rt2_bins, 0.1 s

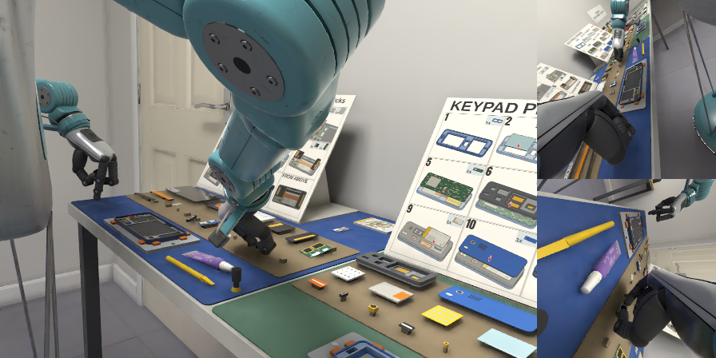R 433 -158 13, 62 -1 -79, 3 100 2, 3, tips 18 33 107, 18 58 109, 6 43 69. L 285 213 41, 0 0 -100, -59 81 0, 0, tips 21 -45 80, 17 -48 125, 6 -44 74. Base. Camera 24 -680 252, 61 77 -19, 78 -62 4

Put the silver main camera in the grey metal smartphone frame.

0 124 139 134 129 134 128 255 128 128 128 128 128 128 128 128 128 128 132 128 128 128 128 255 128 128 128 128 128 128 128 128 128 128 128 128
